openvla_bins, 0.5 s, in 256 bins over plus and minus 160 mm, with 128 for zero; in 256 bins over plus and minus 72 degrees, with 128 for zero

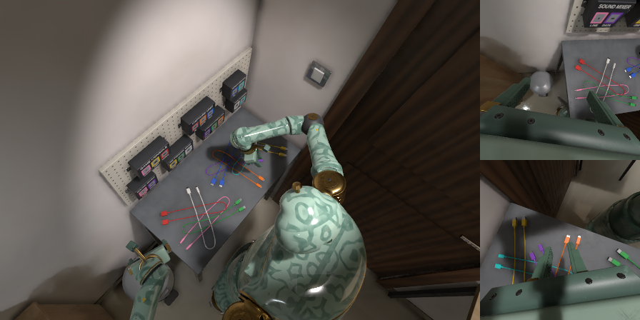R 89 6 1302, 40 46 79, -9 88 -46, 30. L -316 318 976, -36 1 93, 83 -45 33, 110. Base. Camera 2103, 11 -45 -89

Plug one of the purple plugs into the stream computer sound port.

116 86 197 130 119 109 70 128 128 127 128 128 128 255 128 128 128
